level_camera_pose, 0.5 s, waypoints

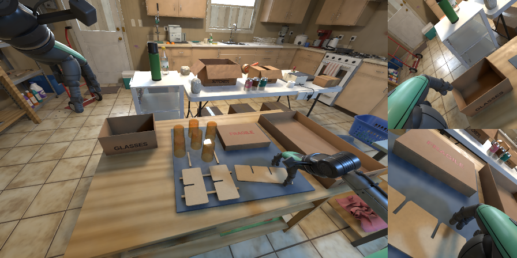R 363 462 335, 0 100 3, 5 -3 100, 77, tips 15 1 124, 24 93 126, 6 93 125, -10 40 66, -21 39 59. L -266 164 335, 0 100 0, 24 0 -97, 96, tips 15 12 123, 23 -106 124, 6 -106 125, -10 -40 66, -22 -39 60. Base. Head -14 28. Camera 490, 2 61 79, 100 -4 0
R591616334500600503505497600077t500500500i500500500m500500500r500500500l500500500 L434541334500600500524500403096t500500500i500500500m500500500r500500500l500500500 B500500500 E500500

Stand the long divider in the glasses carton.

R591617334500600503505497600077r499500500 Lr501500501
